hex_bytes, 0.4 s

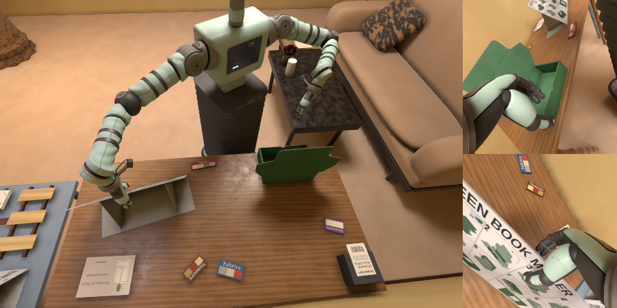R -369 754 307, -15 87 47, 27 50 -82, 43, tips 13 12 104, 18 67 105, 4 67 105. L 364 791 765, 0 100 -1, 53 0 85, 35, tips 13 -15 104, 18 -63 105, 4 -63 105. Base. Camera 1769, 1 84 54, 100 -2 0

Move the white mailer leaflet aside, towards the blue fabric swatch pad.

80A8047FD8008008008CC7FF8508007FC7C08008007BF801800800800800800800919800800800800800800800800800800800800
